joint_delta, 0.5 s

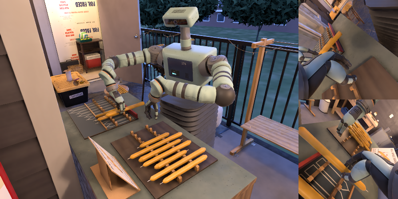R joints 83 49 -64 88 122 -80 -5, 534 -85 947, -3 -15 -99, 15 98 -15, 15, tips 12 26 104, 19 53 105, 3 54 105. L joints 78 53 -63 111 112 -84 4, 443 78 925, 7 24 -97, 2 97 25, 27, tips 12 -20 104, 18 -60 105, 4 -59 105. Torso joints 218. Base. Camera 1080 711 1468, -63 -64 -44, -70 71 -4

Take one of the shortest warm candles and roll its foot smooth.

R424620554418639405336486t502519493i498486495m500494498 L515504496386579431374500t500500500i500500500m500500500 B500500500
